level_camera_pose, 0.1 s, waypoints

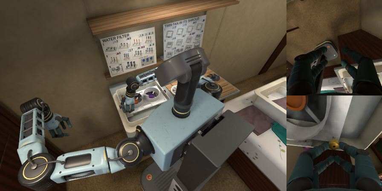R -161 741 581, -29 94 -19, 54 0 -84, 18, tips 18 -17 131, 19 17 131, -19 6 127, -19 -6 127. L -473 651 381, 18 98 2, -10 0 100, 33, tips 18 25 131, 19 -25 131, -19 -25 131, -19 25 131. Base. Camera 828, -4 72 70, 100 6 0
R460685395471594481554500416018t500500500i500500500m500500500r500500500 L382663345518598502490500600033t500500500i500500500m500500500r500500500 B500500500

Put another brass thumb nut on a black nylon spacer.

R460688396471594482554500416003t500510497i500482493m500495498r500505498 L382663345517598502491499600033
